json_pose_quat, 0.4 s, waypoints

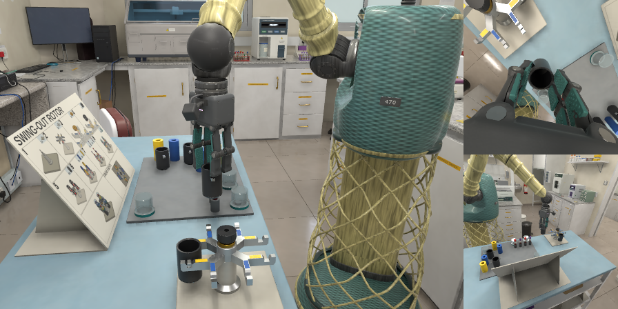R 798 -317 192, 0 -1 -100, -35 -94 1, 42. Camera 1387 5 475, -84 -40 -37, -43 90 1
{"arm": {"position": [0.798, -0.317, 0.192], "rotation": [0.003, 0.984, -0.178, 0.000], "gripper": 0.042}}

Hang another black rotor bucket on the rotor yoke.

{"arm": {"position": [0.881, -0.183, 0.189], "rotation": [0.003, 0.982, -0.190, 0.001], "gripper": 0.032}}
